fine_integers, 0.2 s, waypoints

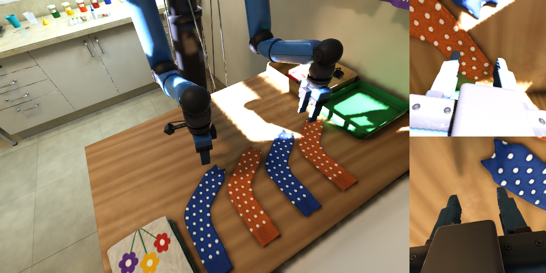R 526 -216 67, 4 -2 -100, 98 -21 4, 54. L 556 196 73, 11 -2 -99, -97 21 -11, 50. Base. Camera 876 -327 601, -60 21 -77, 43 90 -8
52606,-21552,6674,24155,19542,288,5393,55578,19620,7323,-19259,23893,-1336,5043,0,0,0

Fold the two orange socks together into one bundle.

56525,-20005,6739,24737,18788,460,5393,58198,18315,7291,-18551,24729,-1091,5443,2,-6,-2
